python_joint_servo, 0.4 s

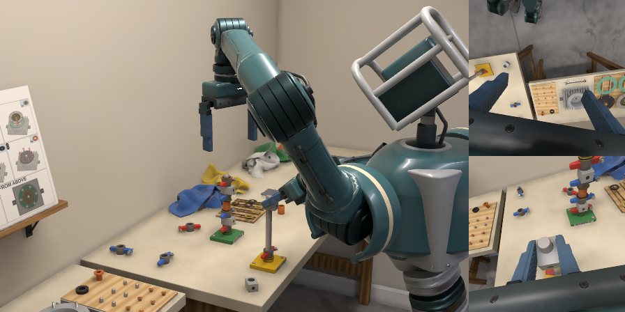R joints 72 37 -83 121 26 -68 -110, 513 -39 1019, 76 32 -56, 37 -93 -2, 27. L joints 10 138 24 105 -33 103 -151, 286 302 1308, 0 0 -100, 0 100 0, 110. Torso joints 421. Base. Camera -547 1033 1605, 72 -64 -29, -67 -75 0
right.servo_j([1.259, 0.647, -1.443, 2.115, 0.448, -1.192, -1.925])
right.gripper.move(0.027)
left.servo_j([0.172, 2.408, 0.422, 1.828, -0.577, 1.798, -2.642])
left.gripper.move(0.110)
torso.move(0.421)
base.move(0.000, 0.000, 0.000)

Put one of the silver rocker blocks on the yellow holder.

right.servo_j([1.130, 0.640, -1.512, 2.040, 0.267, -1.095, -1.875])
right.gripper.move(0.023)
left.servo_j([0.169, 2.409, 0.423, 1.826, -0.577, 1.798, -2.643])
